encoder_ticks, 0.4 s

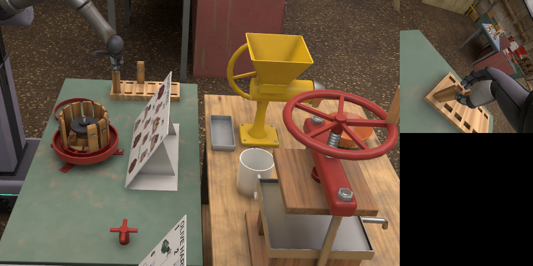R joints 119 12 -1 83 -140 52 49, 505 -140 154, 0 0 -100, -1 100 0, 20, tips 13 25 104, 20 57 105, 5 57 105, -8 34 54. Torso joints 827. Base. Camera 756 -2003 1225, 6 79 -60, 100 -3 6
3405,2190,2041,2987,460,2640,2600,20,13,25,104,20,57,105,5,57,105,-8,34,54,827,0,0,2048

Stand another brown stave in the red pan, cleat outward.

3372,2191,2047,2974,469,2624,2579,17,13,26,104,20,55,105,5,55,105,-8,34,55,827,0,0,2048
